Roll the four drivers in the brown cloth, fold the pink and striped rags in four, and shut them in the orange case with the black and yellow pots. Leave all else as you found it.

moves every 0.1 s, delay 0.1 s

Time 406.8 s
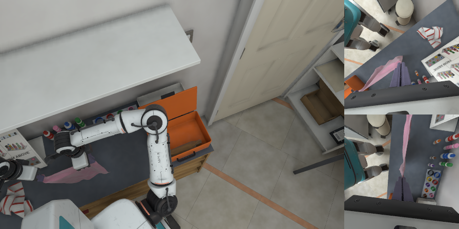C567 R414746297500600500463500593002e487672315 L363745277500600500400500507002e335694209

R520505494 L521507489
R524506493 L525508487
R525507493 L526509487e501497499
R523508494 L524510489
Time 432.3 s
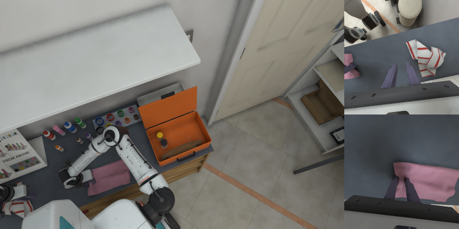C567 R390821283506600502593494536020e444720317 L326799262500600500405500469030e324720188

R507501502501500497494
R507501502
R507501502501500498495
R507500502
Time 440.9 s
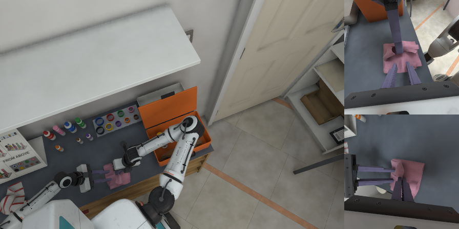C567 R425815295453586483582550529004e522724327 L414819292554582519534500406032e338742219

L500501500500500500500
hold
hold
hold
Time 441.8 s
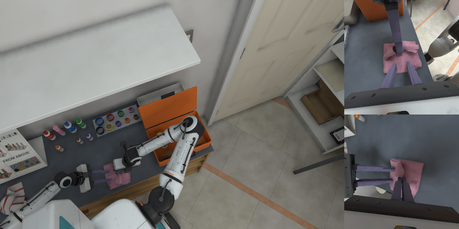C567 R426815296453587483582549529004e522724327 L414819292554582519534500406035e338742219

R507502502500500499500
R508502502500500498509
R508502502
R508502502501500499509
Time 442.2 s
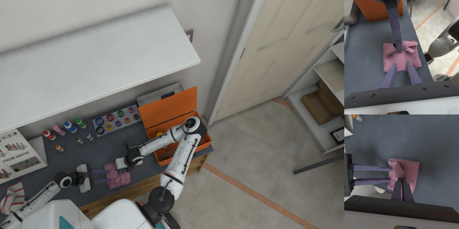C567 R429816296454587483583549529004e524724326 L414819292554582519534500406035e338742219

R508502502e508504495
R507501502500500499500e508505495
R506501502
hold
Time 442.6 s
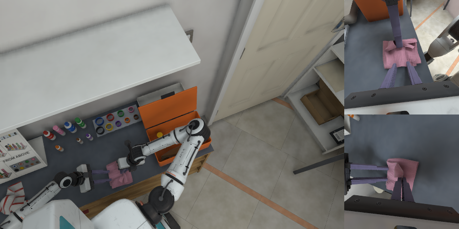C567 R432817297455588484583547529004e528725324 L414819292554582519534500406035e338742219

R502500500
R501500500
hold
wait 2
L500495500
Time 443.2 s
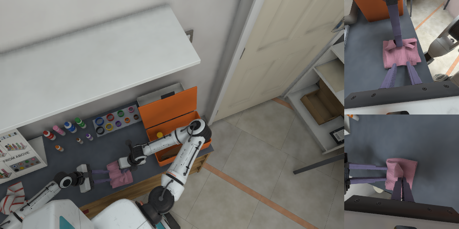C567 R433817298455588484583547529004e529725324 L414819292554582519534500406035e338742219

L501491500
L503492501
L506495502
L511497503
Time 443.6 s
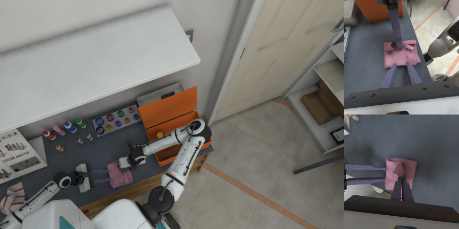C567 R433817297455588484583547529004e529725324 L414817292554582519534500406035e338741219

L513500504e507498510
L510502503e506497509
L504504501e503500504
L501507500
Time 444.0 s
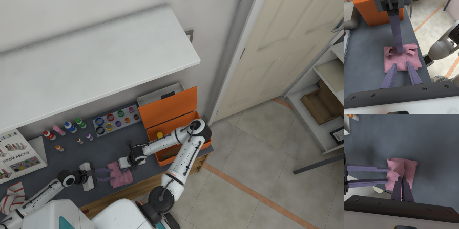C567 R433817298455588484583547529004e529725324 L419816293554582519534500406035e340740222

L500509500
L500508500
L500507500
hold
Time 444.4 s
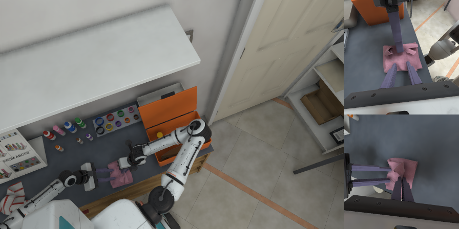C567 R433817297455588484583547529004e529725324 L419819293554582520534500406035e341741222

L501506498
hold
hold
R501500501500500499500
R503500501
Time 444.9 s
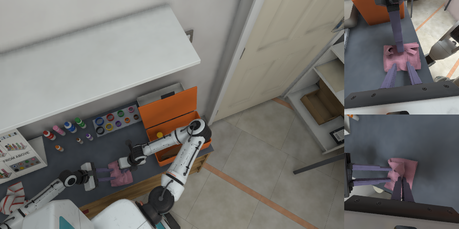C567 R433817297455588484583547529004e529725324 L419819294554582520534500406035e341742222

R504500502501500499500
R506501502501500498500
R507501502
R507500502501500498509
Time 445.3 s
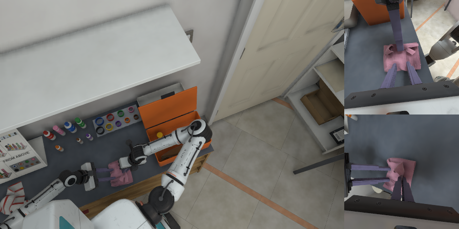C567 R434817298457589485584546529005e530725323 L419819294554582520534501406035e341742222

R507500502501500497509
R508501502501500497509
R507501502500500498509
R506501502500499498509
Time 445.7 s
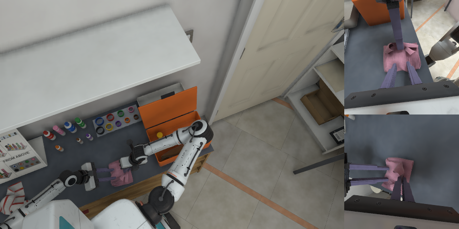C567 R436817299459590486585544530006e531725323 L420819294555581520534500406035e341742222

R505501502501499498509
R504501502501500498509
R503501501500500499509
R503501501500500499509
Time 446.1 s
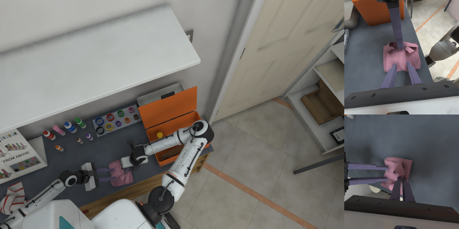C567 R437817299459590486585543530008e532725322 L420819294555581520534500406035e341742222

hold
hold
hold
hold
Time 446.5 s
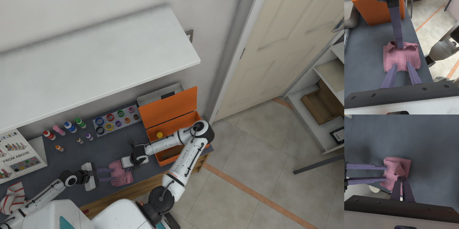C567 R438817299460591486585542530007e532725322 L420819294555581520534500406035e341742222

hold
R500500501500500500510
R500500501500500500505
hold
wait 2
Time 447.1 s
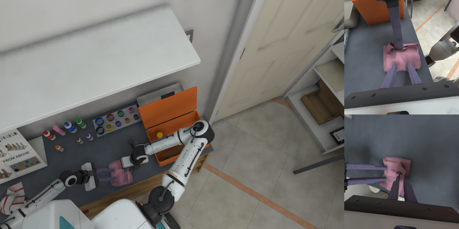C567 R438817299460591486585542530017e532725322 L420819294555581520534500406035e341742222

hold
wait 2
R501500500
R503499501500500499500
R505498501501500497503
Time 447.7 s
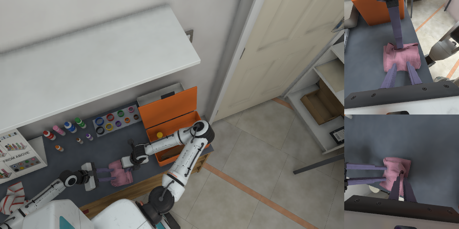C567 R438817299460591486585542530012e532725322 L420819294555581520534500406035e341742222

R505495502502500495500
R505490502502500493508
R505484502503500491500
R503479500504500490500
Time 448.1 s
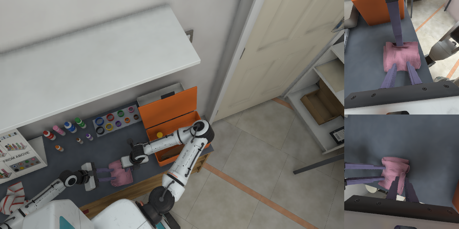C567 R441815300466593488588536531020e531724323 L420819294555581520534500406035e341742222

R500475498504500489500
R498476496503500491500
R497481496502500494500
R497488497501500496500
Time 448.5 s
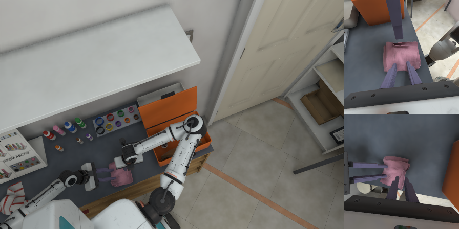C567 R441805299480598494592521532020e523719327 L420819294555581520534500406035e341742222

hold
hold
hold
L498500497
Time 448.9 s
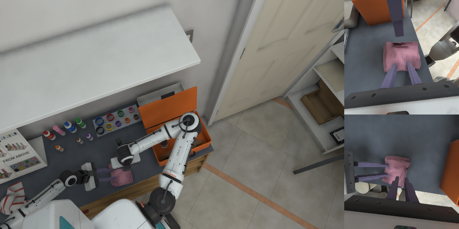C567 R440802299484599495593517533020e520717328 L420819294555581520534500406035e341742222

R500500500500500500503 L497495497499500502500
R500500500 L495489497499500502500
R500500500500500500505 L493483498499500502500
L489481497499500502500
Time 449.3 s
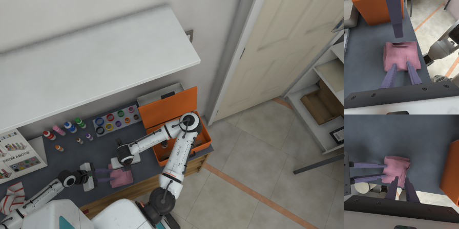C567 R440802299484599494593517533025e520718328 L418816293553583519534500406035e340740222

L487482496499501503500
R498500500500500499500e493495502 L480483494498501505500
R497500499500500498505 L474482491498501507500
R494500499501500497500 L465481489498501508500e489476488
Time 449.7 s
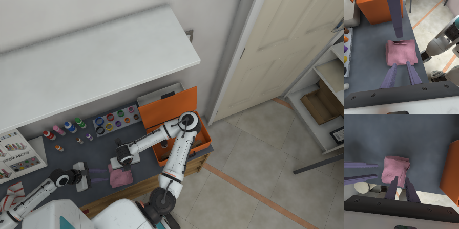C567 R440802299485599495593516533030e519717328 L411808290548586517533500406035e337733220

R492500498501500497503 L458481486497501508500e487475483
R490500498501500497500 L452483484497501508500e487478480
R489500499501500497500 L450485483497502508500e488482477
R488500499501500497500 L450487483497502509500
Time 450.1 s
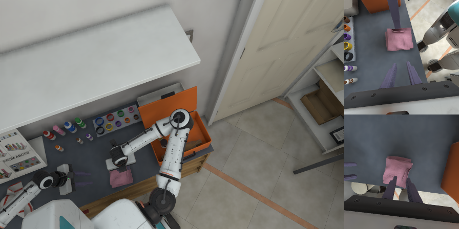C567 R436802298489599496594511533033e510715331 L392800284537592513532501405035e331723212

R488501497501500497504 L453490484497501509500
R487502497501500497500 L454493484497500508500
R486503497501500497500 L455495483497500508500e494489482
R484506496501500497500 L455497482497500508500e494490480
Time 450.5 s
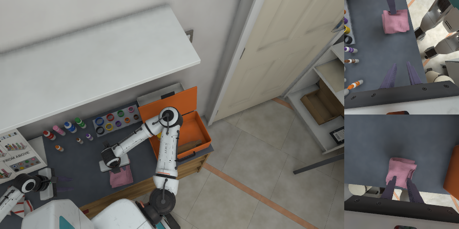C567 R431802297494600498594506533037e499714333 L371796276526596509531500405035e327718203

R482508496502500496504 L455497481497500508500e495491481
R482508496502500496500 L455498481497500508500
R484509497501500496500 L455498482498500508500
R488509498501500497500 L456499482498500507500
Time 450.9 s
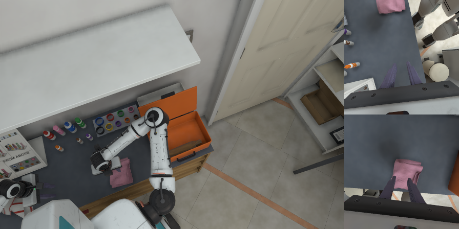C567 R423806295500600500594500533041e485714333 L352795268515599505531500405035e325714194

R491509498501500498500 L457499484498500507500
R494509499501500498500 L459500485498500506500e498497485
R496508500 L460500485498500505500e499495488
R496508500 L460500486498500504500
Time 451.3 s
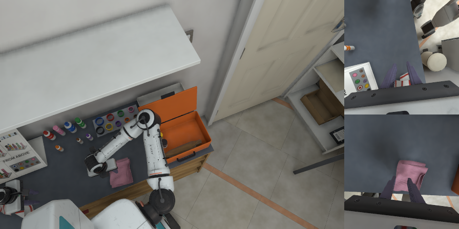C567 R420809294504600501594496533041e477716332 L334794260506600502531500405035e324713186

R497508499500500500500 L462500487499500504500
R498507500 L470500490499500504500
R499505500 L480500493
L490500497
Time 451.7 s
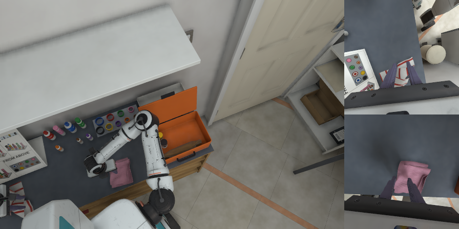C567 R419813294505600501594495533041e474718331 L319794255501600500531500405035e323713181

hold
hold
hold
R499503499500500499500
R498508498500501499500
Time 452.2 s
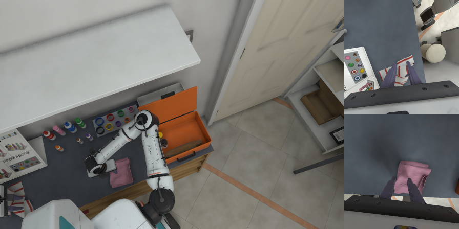C567 R418813294504600501594495533041e474718331 L318794254500600500531500405035e323713181

R497511498501502499500 L500500500
R497512498501502500500
R498511499500502500500
R499510499
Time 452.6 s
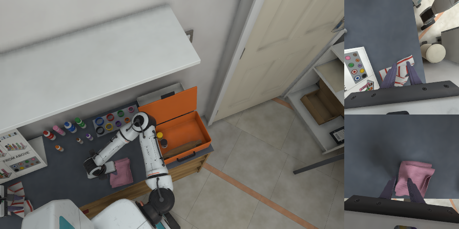C567 R417818293506600502595494530041e471721331 L318794254500600500531500405035e323713181

R499508500
R499506500
R500504500
R501503500500500500494
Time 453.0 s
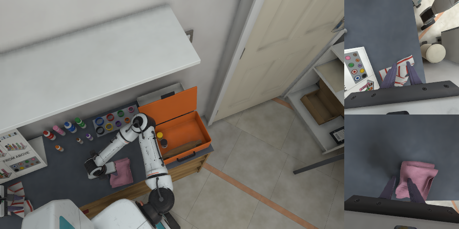C567 R417821293506600502595494530041e470723330 L318794254500600500531500405035e323713181

R502502501e498498499
R503501501500500499500
R505501501501500498500
R505501502501500499494
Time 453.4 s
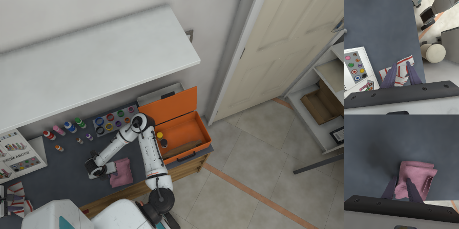C567 R418821293507600502595493530035e470723330 L318794254500600500531500405035e323713181

R505500502500500499500
R505500502500500499494
R505500502
R505500501500500499494
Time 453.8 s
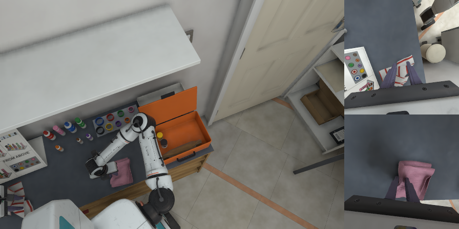C567 R420821294508600503595491530023e470722330 L318794254500600500531500405035e323713181

R505499501
R504499502500500500494
hold
R501501500500500500496
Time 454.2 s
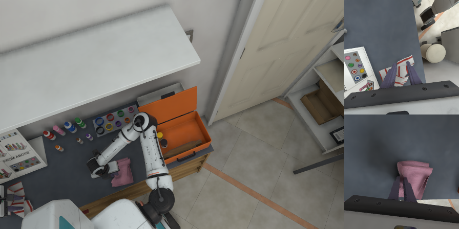C567 R422821294509600503595491530013e472722331 L318794254500600500531500405035e323713181

R501501500
hold
R501500500
R500498500500500500496
R500496500500500501500
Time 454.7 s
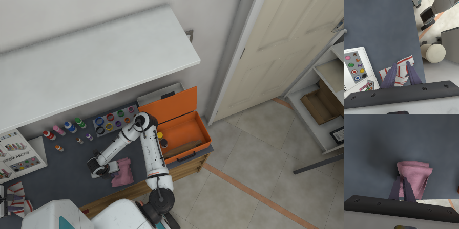C567 R422820294509600502595491530011e473722331 L318794254500600500531500405035e323713181

R501493500499500502504
R502489501499500503500
R503486501499500503500
R504484501499500503500
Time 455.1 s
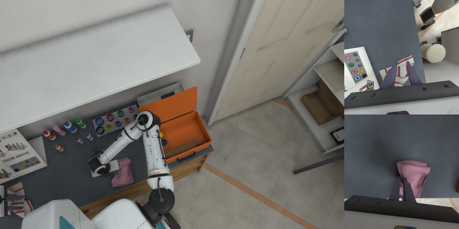C567 R423817295505600501595494530011e476721332 L318794254500600500531500405035e323713181

R506481502499500502500
R507478503500500502500
R509475504500500502500e521484501
R511474505e521484500
